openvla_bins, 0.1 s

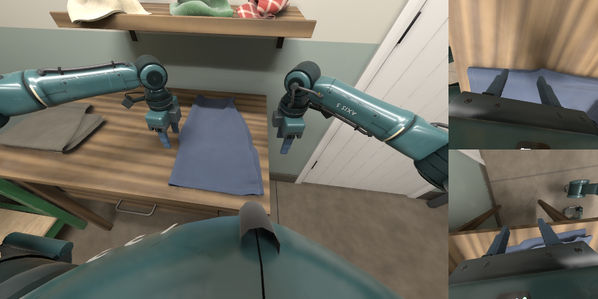R 186 -23 533, 5 65 76, -5 76 -65, 60. L -171 -41 541, -1 66 76, 18 -74 65, 60. Base. Head 9 49. Camera 1207, 0 -66 -75

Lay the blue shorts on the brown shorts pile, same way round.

123 129 128 127 130 135 138 124 127 131 128 127 127 139 128 128 128 128 128
